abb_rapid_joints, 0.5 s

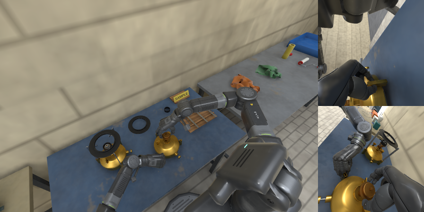R joints 91 41 -95 108 91 -49 -2, 435 -53 165, -1 0 -100, 37 93 0, 48, tips 15 15 124, 24 79 126, 6 79 126, -10 40 66, -22 39 60. L joints 44 42 -64 103 108 -56 -122, 372 26 49, 38 -60 -71, 81 58 -6, 0, tips 15 -37 124, 16 -58 125, 7 -45 63, -10 -43 56, -22 -42 51. Torso joints 360. Base. Camera 39 205 939, 59 -33 -74, -54 -84 -5
T_ROB_R: MoveAbsJ [91.5,41.4,-95.2,107.8,91.2,-48.6,-2.3], vmax, fine, tool0;
T_ROB_R: g_MoveTo 48.4;
T_ROB_R: Set_thumb [14.8,15.2,124.4];
T_ROB_R: Set_index [23.9,78.5,125.8];
T_ROB_R: Set_middle [6.2,78.6,125.8];
T_ROB_R: Set_ring [-10.1,39.9,65.9];
T_ROB_R: Set_little [-21.6,38.9,59.7];
T_ROB_L: MoveAbsJ [44.5,41.8,-64.2,102.9,107.6,-56.1,-122.0], vmax, fine, tool0;
T_ROB_L: g_MoveTo 0.0;
T_ROB_L: Set_thumb [15.4,-36.6,124.3];
T_ROB_L: Set_index [16.2,-57.5,125.1];
T_ROB_L: Set_middle [6.8,-44.8,63.1];
T_ROB_L: Set_ring [-9.9,-43.1,55.8];
T_ROB_L: Set_little [-22.1,-42.1,51.0];
Set_torso [359.5];
Set_base [0.0,0.0,0.0];

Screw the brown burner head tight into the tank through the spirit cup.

T_ROB_R: MoveAbsJ [91.8,41.4,-95.7,108.6,88.2,-48.2,2.8], vmax, fine, tool0;
T_ROB_R: g_MoveTo 22.6;
T_ROB_R: Set_thumb [14.9,19.9,124.5];
T_ROB_R: Set_index [23.9,68.4,125.8];
T_ROB_R: Set_middle [6.2,69.3,125.8];
T_ROB_R: Set_ring [-10.1,39.8,65.9];
T_ROB_R: Set_little [-21.4,39.2,59.4];
T_ROB_L: MoveAbsJ [44.6,41.8,-64.3,102.9,107.6,-56.1,-122.0], vmax, fine, tool0;
T_ROB_L: Set_thumb [14.8,-48.6,120.4];
T_ROB_L: Set_index [17.8,-46.8,121.3];
T_ROB_L: Set_middle [6.8,-44.9,63.0];
T_ROB_L: Set_ring [-10.0,-43.2,55.7];
T_ROB_L: Set_little [-21.5,-41.7,50.9];
Set_base [0.0,-0.1,0.0];
